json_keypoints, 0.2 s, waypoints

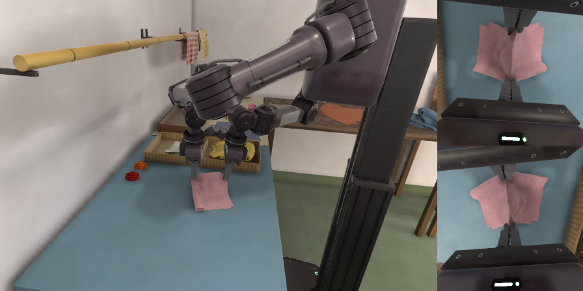R 330 103 76, 14 5 -99, 33 -95 0, 2. L 432 138 75, -2 -1 -100, -32 95 0, 2. Base. Camera 135 897 547, 25 -88 -40, -95 -30 6
{"right": {"points": [313.5, 97.4, 195.0, 326.8, 113.8, 76.4, 334.0, 92.9, 76.4]}, "left": {"points": [435.3, 139.2, 195.3, 429.0, 148.7, 75.3, 436.0, 128.0, 75.3]}, "base": [0.0, 0.0, 0.000]}

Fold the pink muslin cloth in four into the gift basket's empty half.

{"right": {"points": [312.6, 96.3, 210.2, 327.2, 111.6, 91.6, 333.7, 92.7, 91.7]}, "left": {"points": [437.1, 138.1, 211.4, 430.4, 146.9, 91.5, 437.0, 127.5, 91.4]}, "base": [-0.1, 0.1, 0.000]}
